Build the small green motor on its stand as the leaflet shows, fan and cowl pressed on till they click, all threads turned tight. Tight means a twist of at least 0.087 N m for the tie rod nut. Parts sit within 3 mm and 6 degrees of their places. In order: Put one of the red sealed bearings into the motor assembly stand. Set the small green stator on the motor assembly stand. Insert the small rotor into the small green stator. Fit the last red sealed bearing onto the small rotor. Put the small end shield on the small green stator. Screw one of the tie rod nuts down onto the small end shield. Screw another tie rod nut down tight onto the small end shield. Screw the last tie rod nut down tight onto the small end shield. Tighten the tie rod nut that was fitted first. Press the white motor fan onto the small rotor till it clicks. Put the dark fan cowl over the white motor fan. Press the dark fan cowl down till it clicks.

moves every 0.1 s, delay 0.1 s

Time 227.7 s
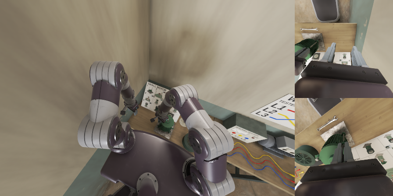C555 R527702327500600501441499580009e534578305 L471674337500600500422500562051e469553308

R500500497499556501500
R500500497500556500500
R500500498500551500500
R500500498500531501500
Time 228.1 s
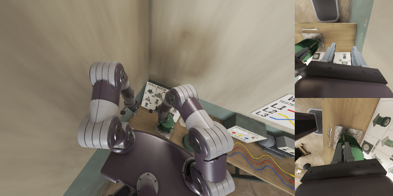C555 R527702327500600500521500598009e534578305 L471674337500600500422500562051e469553308

R500500498500511500500
R500500498500502500500
hold
hold
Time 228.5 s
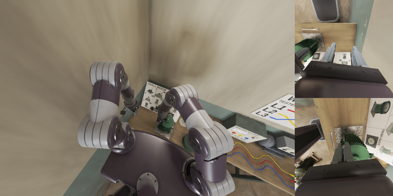C555 R527702327500600500539500592009e534578305 L471674337500600500422500562051e469553308

R500500498500503500500
R500500498500508500500
R500500498500509500500
R500499498500509500500
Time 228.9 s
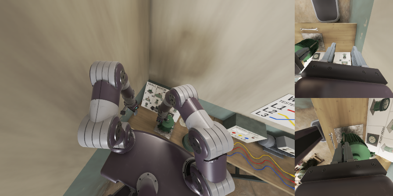C555 R527702327500600500546500589009e534578305 L471674337500600500422500562051e469553308

R500499498500510500500
R500499498500510500500
R500499498500509501500
R500499498500509501500
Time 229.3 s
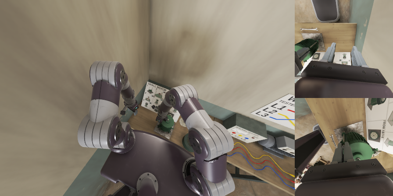C555 R527702327500600500559500581009e534578305 L471674337500600500422500562051e469553308

R500499498500510500500
R500499498500510500500
R500499498500507500500
R500499498500505500500
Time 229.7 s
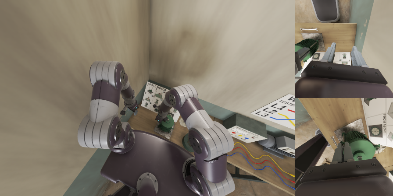C555 R527702327500600500569500573009e534578305 L471674337500600500422500562051e469553308

R500499498500504500500
R500499498500503500500
R500499498500503500500
R500499498500504500500
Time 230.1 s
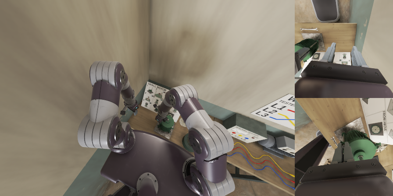C555 R527702327500600500572500569009e534578305 L471674337500600500422500562051e469553308

R500499498500504500500
R500499498500504501500
R500499498500504501500
R500499498500504500500
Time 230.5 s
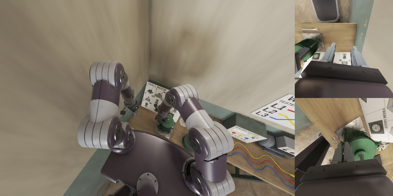C555 R527702327500600500575500566009e534578305 L471674337500600500422500562051e469553308

R500499498500504500500
R500499498500504500500
R500499498500504500500
R500499498500504500500
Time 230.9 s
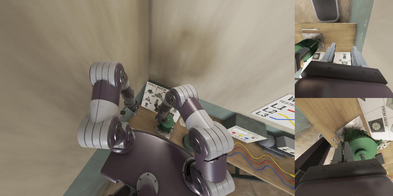C555 R527702327500600500578500562009e534578305 L471674337500600500422500562051e469553308

R500499498500504500500
R500499498500504500500
R500499498500504500500
R500499499500499500500
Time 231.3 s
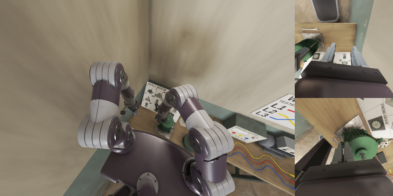C555 R527702327500600500581500558009e534578305 L471674337500600500422500562051e469553308

hold
hold
hold
hold
R500499499500500500510
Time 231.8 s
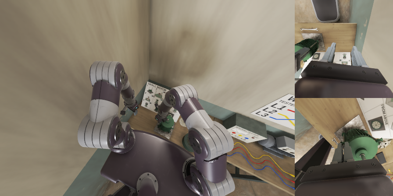C555 R527702327500600500580500560009e534578305 L471674337500600500422500562051e469553308

R500499499500500500509
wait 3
R501499498
hold
hold
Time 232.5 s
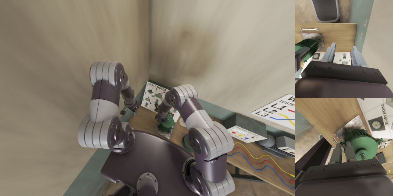C555 R527702327500600500580500560018e534578305 L472674337500600500422500562051e469553308

R501493499
R501486499501499500500
R503477500500496500500
R505471501500492500500
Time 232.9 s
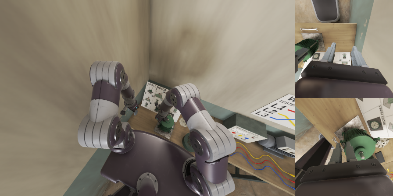C555 R527698327500600501579499561018e534576304 L472674337500600500422500562051e469553308

R509477503500487500500
R512487506500483500500
R516493508500477500500
R519497510500471500500
